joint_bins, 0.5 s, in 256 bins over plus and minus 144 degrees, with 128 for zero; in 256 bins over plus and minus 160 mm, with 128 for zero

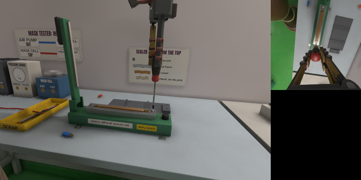R joints 44 8 29 85 0 57 45, 447 -402 256, 1 0 -100, 100 1 1, 31. Torso joints 268. Base. Camera -34 -313 296, 96 -4 -29, -4 -100 3

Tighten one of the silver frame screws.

128 128 128 128 128 128 71 0 128 128 128 128
